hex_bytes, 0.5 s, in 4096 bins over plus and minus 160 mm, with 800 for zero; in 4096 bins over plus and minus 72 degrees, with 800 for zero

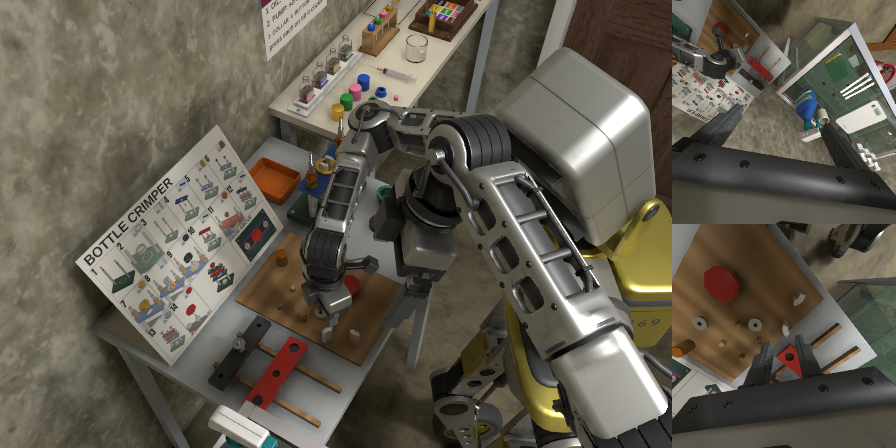R -21 1061 638, 0 100 0, 47 0 -88, 32. L 59 603 415, -29 96 0, 3 1 -100, 110. Base. Camera 1953, 0 78 63, 100 0 0

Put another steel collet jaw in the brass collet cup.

7E5815885803806806C41800800800800800800000800800800
